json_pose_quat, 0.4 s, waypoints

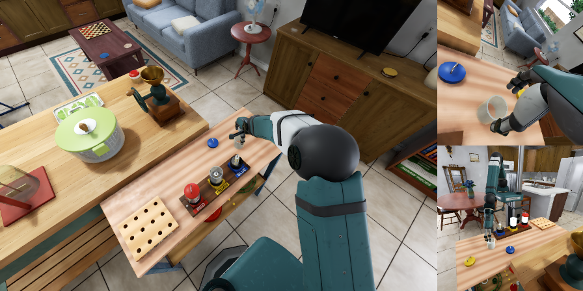R 400 561 94, 0 1 -100, 54 84 1, 70, tips 15 4 124, 24 89 125, 7 89 125. Base. Head 50 57. Camera -14 228 805, 35 42 -84, 77 -64 0
{"arm": {"position": [0.400, 0.561, 0.094], "rotation": [0.000, 0.282, 0.959, 0.005], "gripper": 0.070, "thumb": [0.015, 0.004, 0.124], "index": [0.024, 0.089, 0.125], "middle": [0.007, 0.089, 0.125]}, "base": [0.000, 0.000, 0.000], "head": [0.872, 0.995]}

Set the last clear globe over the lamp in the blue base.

{"arm": {"position": [0.404, 0.563, 0.044], "rotation": [0.002, 0.282, 0.959, 0.009]}, "base": [0.000, 0.000, 0.001]}
